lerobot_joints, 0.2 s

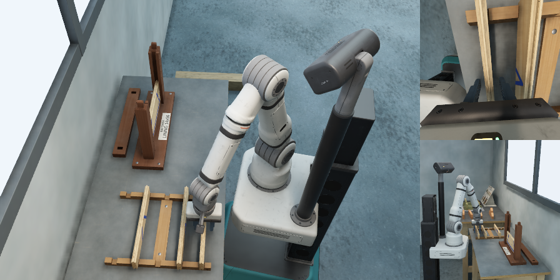R joints -56 12 139 0 29 136, 249 276 34, 0 0 -100, 99 17 0, 41. Torso joints 368. Base. Camera 109 902 1242, 13 -63 -76, -98 -21 1
{"j1.pos": -55.7, "j2.pos": 12.1, "j3.pos": 138.7, "j4.pos": -0.4, "j5.pos": 29.1, "j6.pos": 136.5, "grip.pos": 38, "t1.pos": 368.4, "forward.pos": 0.0, "left.pos": 0.0, "turn_left.pos": 0.0}

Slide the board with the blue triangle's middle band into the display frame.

{"j1.pos": -55.7, "j2.pos": 12.1, "j3.pos": 138.7, "j4.pos": -0.4, "j5.pos": 29.1, "j6.pos": 136.5, "grip.pos": 1, "t1.pos": 368.4, "forward.pos": 0.1, "left.pos": 0.0, "turn_left.pos": 0.0}
